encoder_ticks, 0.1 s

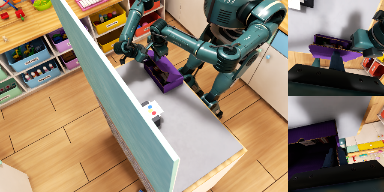R joints 83 12 -99 50 -60 112 41, 452 -99 906, -70 2 -72, 0 -100 -3, 16. L joints 97 17 -92 89 99 -84 -110, 464 -2 989, 0 -11 -99, -2 -99 11, 0. Torso joints 382. Base. Camera 869 644 1859, -23 -48 -85, -85 52 -6
2994,2180,926,2617,1370,3317,2512,16,3153,2237,999,3055,3169,1090,802,0,382,0,0,2048

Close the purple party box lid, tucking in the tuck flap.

3020,2197,931,2642,1357,3298,2528,17,3151,2237,999,3053,3168,1091,799,0,382,0,0,2048
